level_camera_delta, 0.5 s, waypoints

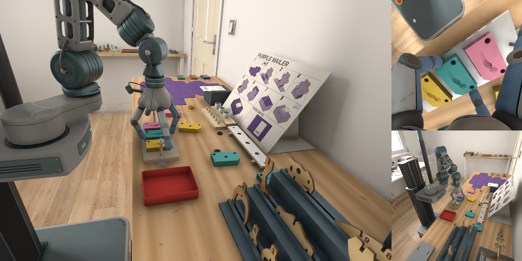R -115 349 655, 0 100 0, 91 0 42, 82, tips 0 -50 158, 127 0 135, 0 51 158, -126 0 136. Base. Camera 1186, 2 46 89, 100 -5 0

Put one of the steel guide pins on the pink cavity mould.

R500473500500500500514t500492500i499500502m500506499r501500502 B500500500
